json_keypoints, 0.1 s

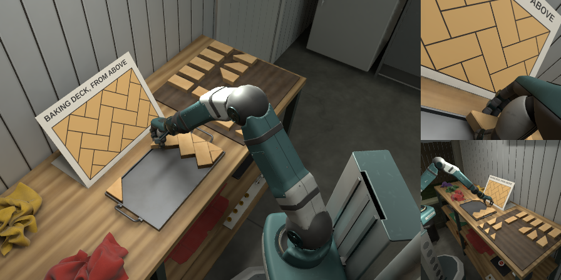R 454 -493 46, 16 0 -99, 45 -89 7, 26, tips 15 24 124, 21 61 125, 5 69 125. Base. Camera 370 429 1114, -8 -65 -76, -100 9 3
{"arm": {"points": [434.9, -493.7, 164.1, 443.6, -472.8, 44.0, 464.3, -513.9, 47.2], "thumb": [15.3, 23.5, 124.4], "index": [20.9, 60.6, 125.4], "middle": [4.5, 68.7, 124.8]}, "base": [0.0, 0.0, 0.000]}

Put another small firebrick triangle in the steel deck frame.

{"arm": {"points": [435.1, -494.0, 152.1, 447.1, -479.7, 32.5, 461.1, -507.4, 34.7], "thumb": [15.9, 37.1, 121.3], "index": [20.4, 51.8, 122.4], "middle": [4.6, 64.3, 123.3]}}
